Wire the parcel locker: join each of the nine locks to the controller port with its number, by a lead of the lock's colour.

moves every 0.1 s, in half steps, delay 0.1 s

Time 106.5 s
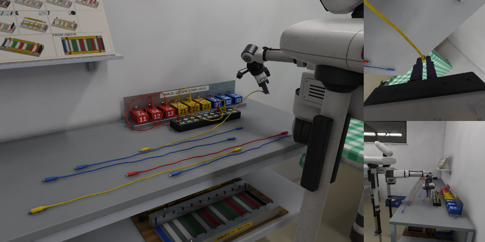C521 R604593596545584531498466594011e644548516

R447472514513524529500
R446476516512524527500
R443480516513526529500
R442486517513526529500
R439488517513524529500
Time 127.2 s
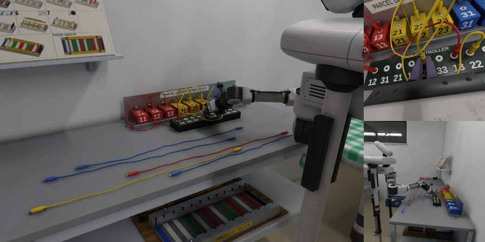C521 R532617581457556570585500552011e646585522

R500516500
R500510500
R500504500
R500498500
hold
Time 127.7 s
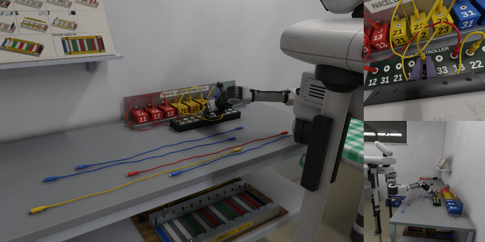C521 R532617581458558569585500552011e646584522

hold
hold
hold
hold
R500498500500500500513
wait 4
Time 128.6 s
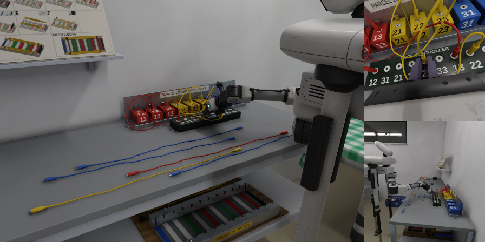C521 R532617581458559569585500552024e646583522

hold
R504496493
R510486485
R519472471499502499500
R527460455499504499500
R534446443496506498500e527456479
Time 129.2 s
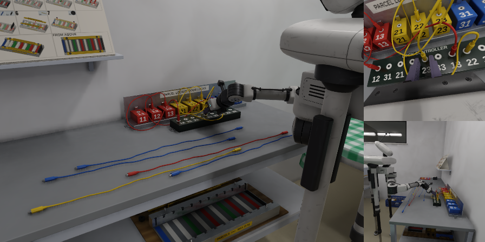C521 R535613577459559569586500551024e649581520

R538434433493510498500e526444478
R538420436492512497500e519434479
R532408444492514497500e510428482
R519404474490514496500
R502406514490514496500
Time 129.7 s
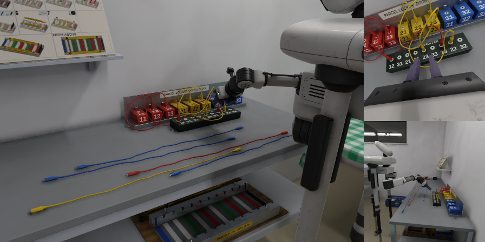C521 R544594562467564569590500543024e653565516

R487426556490514496500
R477458589490514496500e440466530
R471484605492514497500e433478534
R470496611492514497500e427490536
R472500612493514498500e426496535
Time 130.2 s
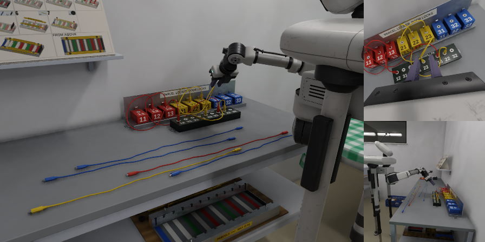C521 R539582580477571567595500532024e638557523

R473502614494514497500e421500533
R473506611494512497500e417504532
R473514605494510497500e417510529
R477530591496508498500e429516524
R483544572499506499500
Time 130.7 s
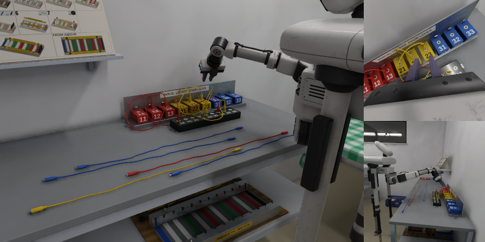C521 R532583607486576564598500522024e618559530

R487556553499504499500
R493566539
R495564530
R498552521
R497530511e497514503
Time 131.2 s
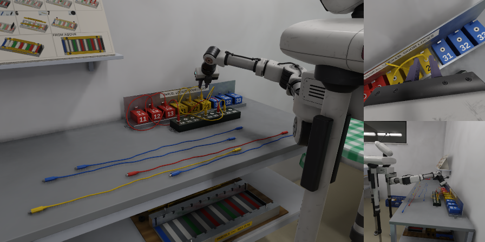C521 R530597618488577563598499519024e612567533

R498514504e500502500
hold
hold
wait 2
R498508507
R497516514
